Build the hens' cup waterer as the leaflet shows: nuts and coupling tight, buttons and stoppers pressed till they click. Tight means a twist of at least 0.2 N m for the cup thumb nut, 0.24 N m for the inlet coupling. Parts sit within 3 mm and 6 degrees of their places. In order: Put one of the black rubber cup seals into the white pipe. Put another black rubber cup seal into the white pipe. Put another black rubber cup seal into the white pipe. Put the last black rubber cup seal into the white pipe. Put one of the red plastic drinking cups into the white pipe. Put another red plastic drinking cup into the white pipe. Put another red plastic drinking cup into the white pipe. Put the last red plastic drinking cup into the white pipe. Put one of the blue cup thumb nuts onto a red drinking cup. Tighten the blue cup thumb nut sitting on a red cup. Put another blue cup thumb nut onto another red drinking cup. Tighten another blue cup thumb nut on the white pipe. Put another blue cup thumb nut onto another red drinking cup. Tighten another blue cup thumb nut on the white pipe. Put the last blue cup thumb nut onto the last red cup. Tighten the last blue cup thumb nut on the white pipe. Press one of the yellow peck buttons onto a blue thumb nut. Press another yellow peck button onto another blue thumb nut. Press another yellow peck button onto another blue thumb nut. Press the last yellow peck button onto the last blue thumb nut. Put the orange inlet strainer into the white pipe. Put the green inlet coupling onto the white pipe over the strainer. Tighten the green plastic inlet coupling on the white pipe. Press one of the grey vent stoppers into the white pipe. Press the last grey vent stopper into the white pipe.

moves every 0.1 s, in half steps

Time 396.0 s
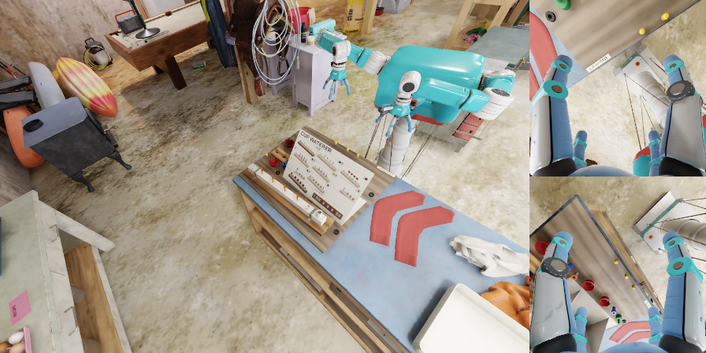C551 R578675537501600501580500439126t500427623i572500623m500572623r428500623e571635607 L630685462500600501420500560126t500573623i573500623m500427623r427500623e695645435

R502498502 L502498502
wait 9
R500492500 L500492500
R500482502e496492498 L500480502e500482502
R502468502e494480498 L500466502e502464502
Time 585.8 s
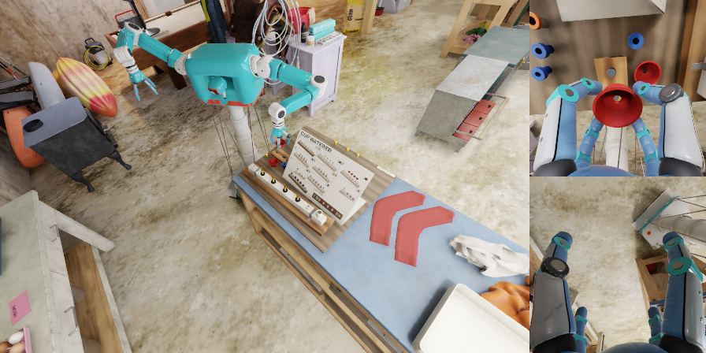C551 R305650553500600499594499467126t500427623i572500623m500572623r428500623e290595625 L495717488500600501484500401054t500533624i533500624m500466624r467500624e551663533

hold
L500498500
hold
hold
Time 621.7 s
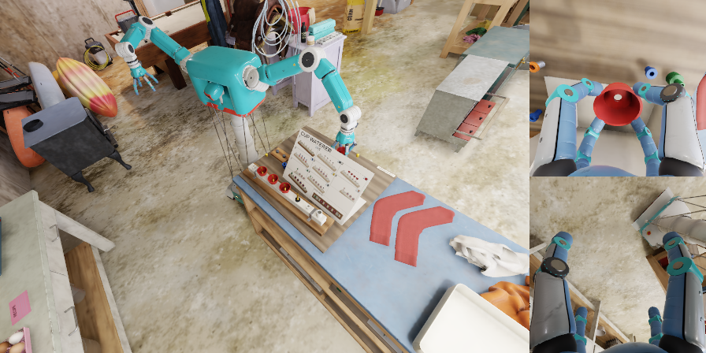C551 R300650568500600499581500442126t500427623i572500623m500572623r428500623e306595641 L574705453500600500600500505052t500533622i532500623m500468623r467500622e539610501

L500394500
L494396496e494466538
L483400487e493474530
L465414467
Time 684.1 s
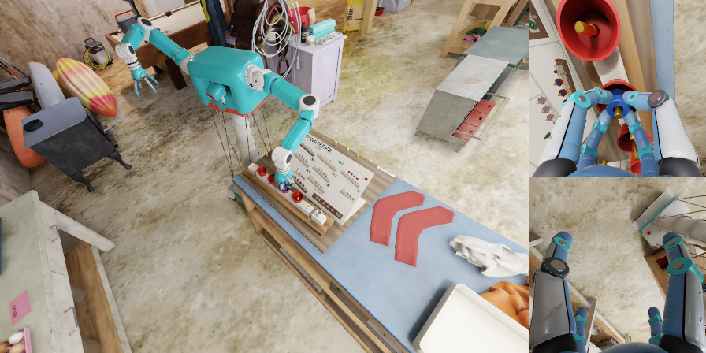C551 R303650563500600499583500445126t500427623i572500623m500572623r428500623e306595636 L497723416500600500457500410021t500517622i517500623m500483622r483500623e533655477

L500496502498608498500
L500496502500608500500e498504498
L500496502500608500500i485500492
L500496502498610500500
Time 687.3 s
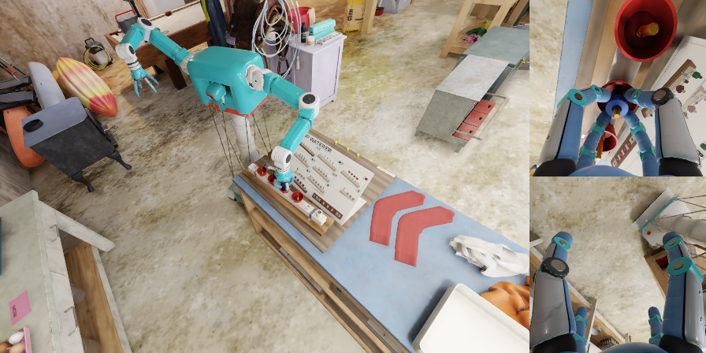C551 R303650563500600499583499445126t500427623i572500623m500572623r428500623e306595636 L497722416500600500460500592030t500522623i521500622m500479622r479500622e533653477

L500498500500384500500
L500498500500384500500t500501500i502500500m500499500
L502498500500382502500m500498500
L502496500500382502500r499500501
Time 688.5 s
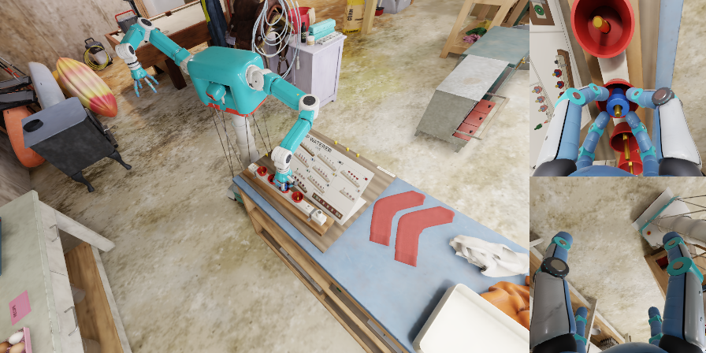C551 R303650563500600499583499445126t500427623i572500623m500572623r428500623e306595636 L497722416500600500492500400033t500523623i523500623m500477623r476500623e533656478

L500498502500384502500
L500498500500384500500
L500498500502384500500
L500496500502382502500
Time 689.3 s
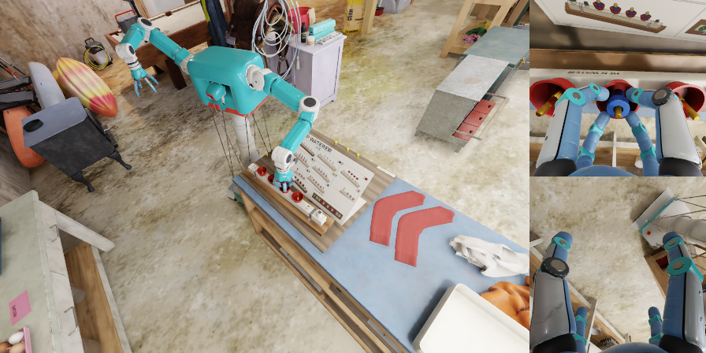C551 R303650563500600499583499445126t500427623i572500623m500572623r428500623e306595636 L497722416500600500599500512033t500523623i523500623m500477623r476500623e533659478

L500498502500432500500
L500498502500476500500
hold
hold
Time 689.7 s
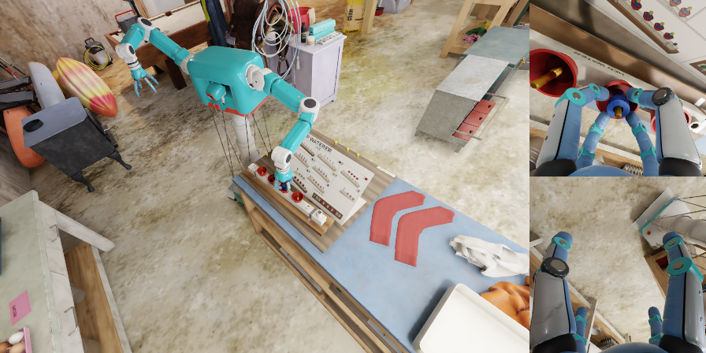C551 R303650563500600499583499445126t500427623i572500623m500572623r428500623e306595636 L497723416500600500591500541033t500523623i523500623m500477623r476500623e533660478

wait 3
L502498500
hold
L500498500
hold
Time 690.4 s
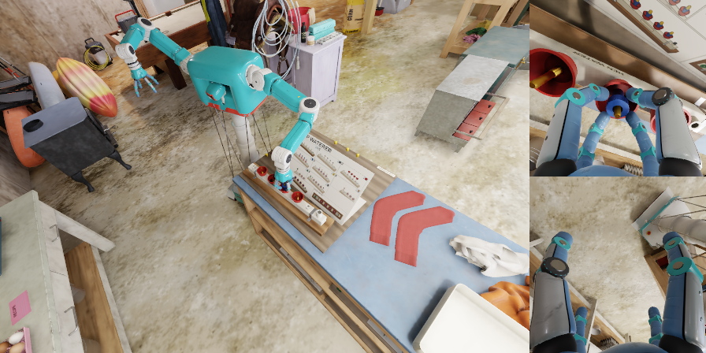C551 R303650563500600499583499445126t500427623i572500623m500572623r428500623e306595636 L497723416500600500591500541033t500523623i523500623m500477623r476500623e533660478

hold
L500498502500502500500t500496501i493500501m500507501r506500500
L500498502500508500500i491500501m500509501
L502498500500524500500t500496500i496500500m500504500
L502498500500542500500t500494500i495500500m500506500r506500500
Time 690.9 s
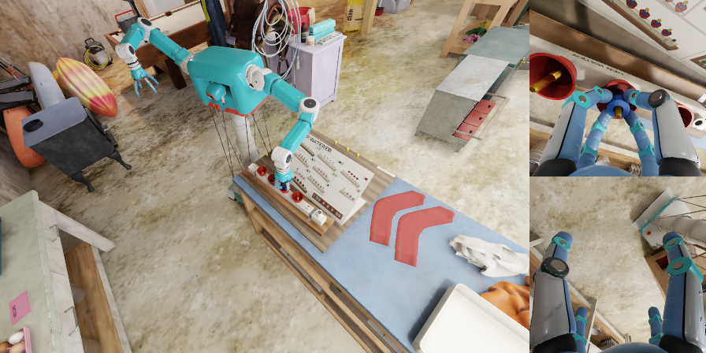C551 R303650563500600499583499445126t500427623i572500623m500572623r428500623e306595636 L497723416500600500594500533025t500519624i518500624m500481624r481500624e532660478

L502498502500570500500t500496498i493500497m500507497r506500497
L500498502498594500500t500491495i484500492m500516492r514500492
L500498500498604500500t500487492i478500487m500523487r521500488
L500496500498606500500t500489495i483500491m500518491r517500492
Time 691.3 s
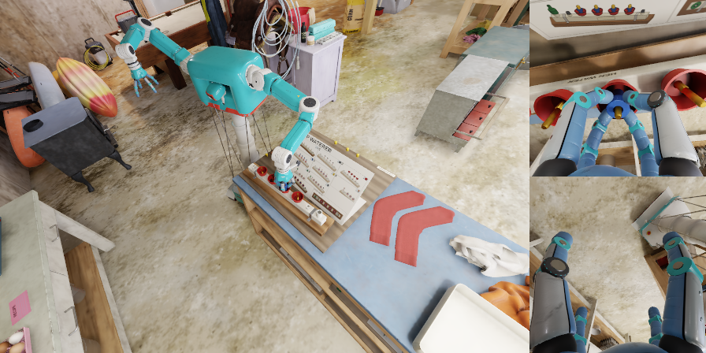C551 R303650563500600499583500445126t500427623i572500623m500572623r428500623e306595636 L497723416500600500595500470021t500517622i517500623m500483623r482500623e533659478

L500496500498606498500t500490495r516500492
L500496500498608498500
L500496500500608500500
L500496500500606500500
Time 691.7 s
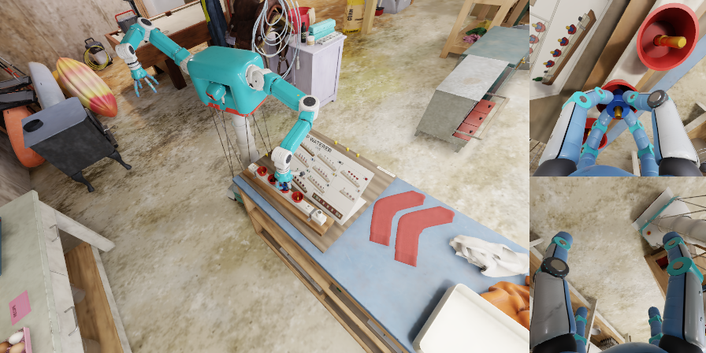C551 R303650563500600499583500445126t500427623i572500623m500572623r428500623e306595636 L497723416500600500544500410021t500517622i517500623m500483623r482500623e532657477

L500496502498606500500
L500496502498608500500
L500496502498608500500
L500496502498606500500
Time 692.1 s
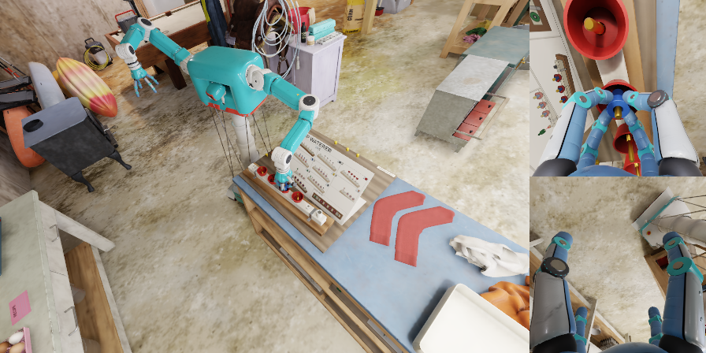C551 R303650563500600499583500445126t500427623i572500623m500572623r428500623e306595636 L498723416500600500465500406021t500517623i517500623m500483623r482500623e533655477

L500496502500606500500
L500496502500602500500e498504498
L500496502498584500500t500488494i481500490m500518490r518500490
L500496502498566500500
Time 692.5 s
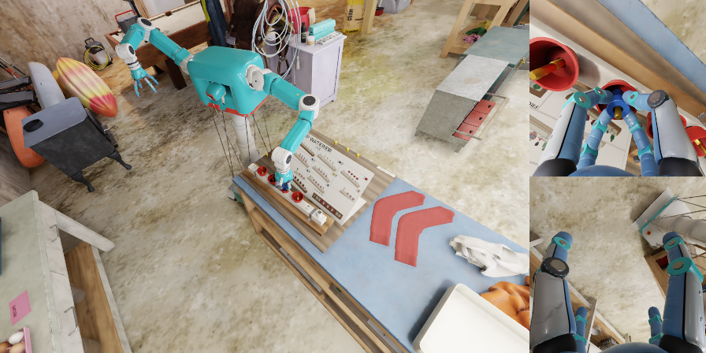C551 R303650563500600499583500445126t500427623i572500623m500572623r428500623e306595636 L498723416500600500412500453021t500517623i517500623m500483623r483500623e533655477

L500496502500558500500i480500489m500520489r519500490
L500496502500554500500t500486493i478500488m500522488r521500489
L500496502500554500500i477500487m500523487r522500488
L500496502498556500500
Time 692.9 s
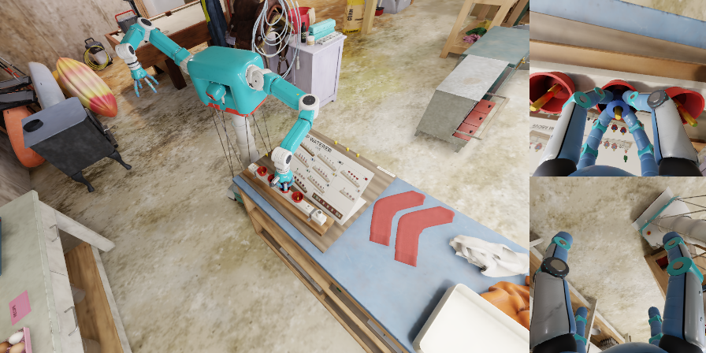C551 R303650563500600499583500445126t500427623i572500623m500572623r428500623e306595636 L497723416500600500400500494021t500517623i517500623m500483623r483500623e533655477

L500496502498556500500
L500496502500552500500
L500496502500540500500
L500496502500528500500
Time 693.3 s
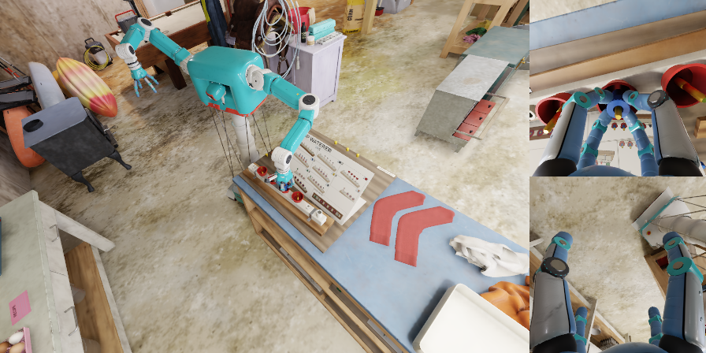C551 R303650563500600499583500445126t500427623i572500623m500572623r428500623e306595636 L497723416500600500404500529021t500518623i517500623m500483623r482500623e533654477

L500496502500520500500
L500496502500518500500
L500496502500520500500
L500496502500522500500
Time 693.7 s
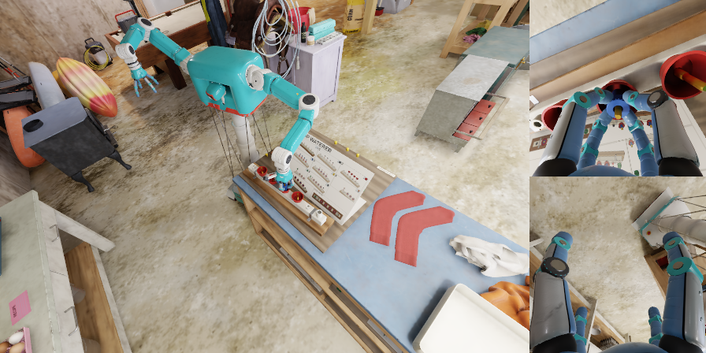C551 R303650563500600499583500445126t500427623i572500623m500572623r428500623e306595636 L498723416500600500410500543020t500517623i517500623m500484623r483500623e533654477

L500496502500534500500
L500496502500546500500t500485492m501521488
L500496502500540500500
L498496502498528500500
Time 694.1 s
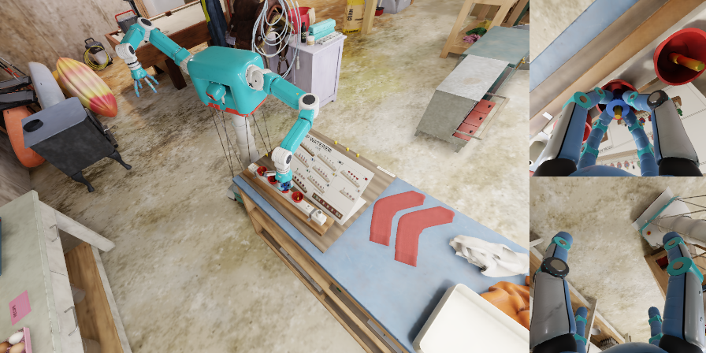C551 R303650563500600499583500445126t500427623i572500623m500572623r428500623e306595636 L498723416500600500424500565020t500517623i517500623m500484623r484500623e533654477

L500496502498522500500
L500496502500500500500
hold
hold
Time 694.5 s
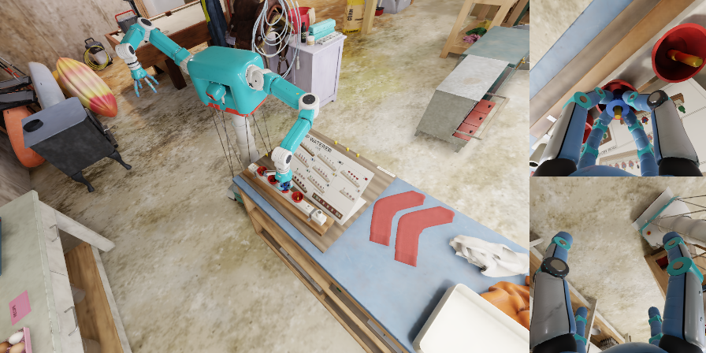C551 R303650563500600499583500445126t500427623i572500623m500572623r428500623e306595636 L498723416500600500426500567020t500517623i517500623m500484623r484500623e533654477

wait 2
Lt500486493i478500487m501520489r519500489
Lt500493497i489500495m501510495r510500495
Lt500501500i500500501m500500501r500500501
Lt500502500i502500500m500499500r498500500
Lt500503500i503500500m500498500r497500500
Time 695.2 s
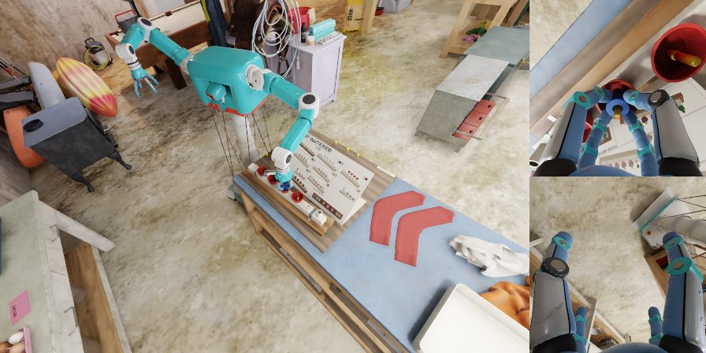C551 R303650563500600499583499445126t500427623i572500623m500572623r428500623e306595636 L498723416500600500427500568024t500519623i519500624m500482624r482500623e533654477

Lt500504500i503500499m500497499r497500499
Lt500506500i507500499m500492499r493500500
hold
Li505500500m500494500
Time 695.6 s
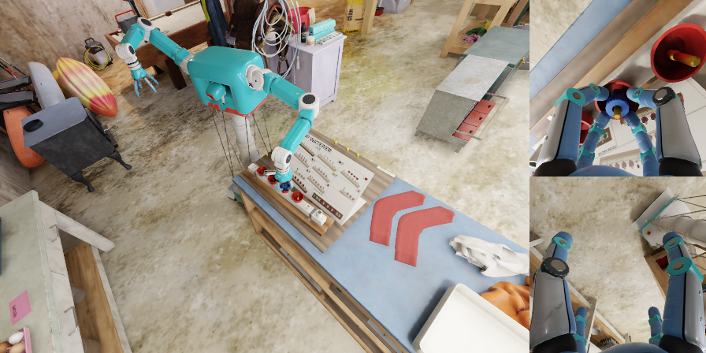C551 R303650563500600499583499445126t500427623i572500623m500572623r428500623e306595636 L497723416500600500427500568036t500525623i524500623m500476623r476500623e533654477

hold
hold
L502482500r499500500
L502456500
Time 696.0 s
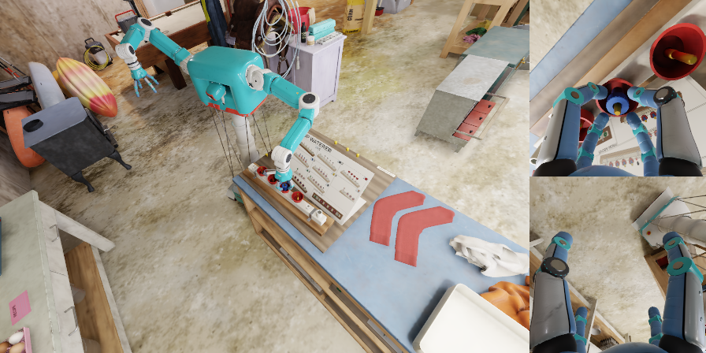C551 R303650563500600499583500445126t500427623i572500623m500572623r428500623e306595636 L498720416500600500427500568038t500525623i526500623m500474623r475500623e533653477

L508430504500494500500
L518410509500486500500
L541410516500472498500
L567424521500456498500
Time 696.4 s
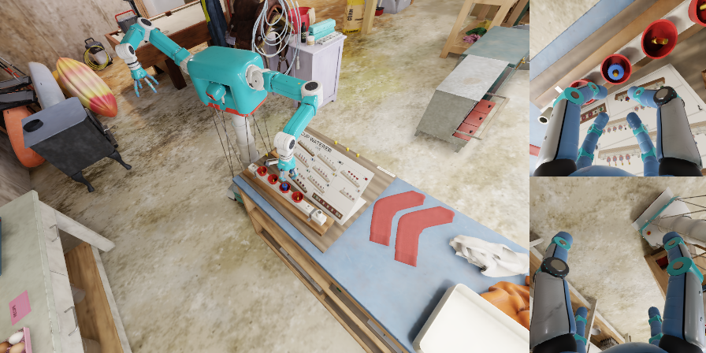C551 R303650563500600499583499445126t500427623i572500623m500572623r428500623e306595636 L504703418501600499417501555038t500525623i526500623m500474623r474500623e537641480

L583438527500448500500
L589444528500446500500
L589446530500446498500
L587446528500448498500
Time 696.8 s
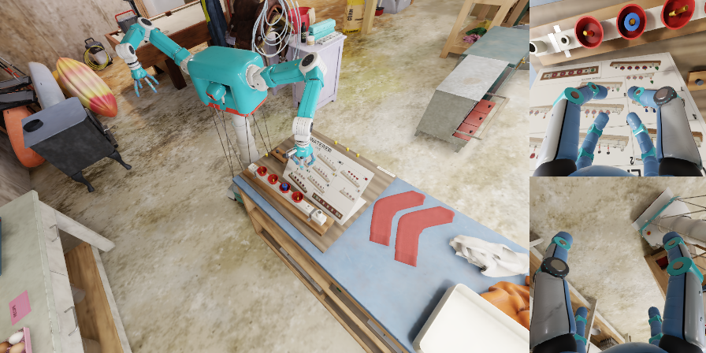C551 R303650563500600499583500445126t500427623i572500623m500572623r428500623e306595636 L524691424503600500402503518038t500525623i526500623m500474623r474500623e538615490

L589444526500446498500
L591446528498446498500
L593450530498446498500
L593454534500446498500
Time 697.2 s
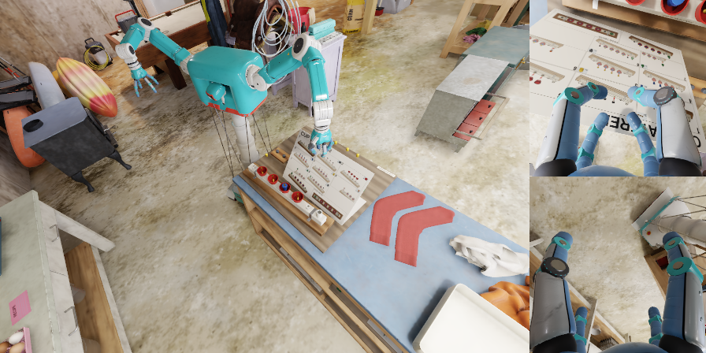C551 R303650563500600499583500445126t500427623i572500623m500572623r428500623e306595636 L544679430504600499403504476038t500525623i526500623m500474623r474500623e532599496

L592464536500448498500
L592474540498448498500
L580488539498446498500
L559502534498446498500
